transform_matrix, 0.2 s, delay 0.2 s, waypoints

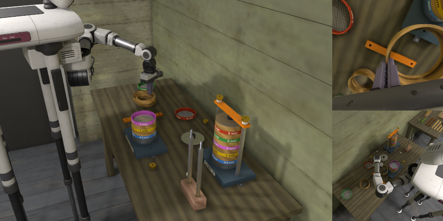R 626 36 945, 0 0 -100, -90 -43 0, 3. Base. Camera -88 -1309 1673, 45 75 -49, 85 -52 0
matrix: 0.430 -0.903 0.004 0.626 -0.903 -0.430 0.003 0.036 -0.001 -0.005 -1.000 0.945; gripper: 0.003
base: 0.000 0.000 0.000

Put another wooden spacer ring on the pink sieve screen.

matrix: 0.435 -0.900 -0.001 0.574 -0.900 -0.435 0.001 -0.050 -0.002 0.000 -1.000 0.975; gripper: 0.000
